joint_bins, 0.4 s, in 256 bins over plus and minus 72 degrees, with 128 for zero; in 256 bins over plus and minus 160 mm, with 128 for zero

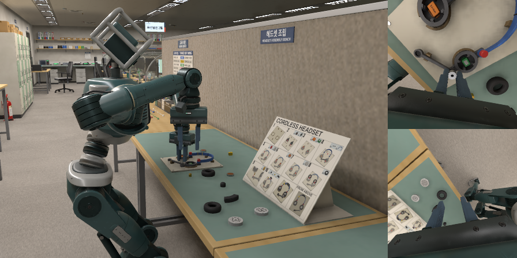R joints 77 120 -54 130 -69 104 -56, 198 -452 239, 0 0 -100, -94 35 0, 39. L joints 97 21 -110 121 -94 71 144, 318 37 47, 0 -1 -100, 70 -72 0, 19. Torso joints 328. Base. Camera -121 -1472 517, 30 93 -21, 95 -31 0

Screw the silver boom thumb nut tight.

128 128 127 129 127 127 128 91 128 127 125 127 128 126 45 20 131 128 128 128
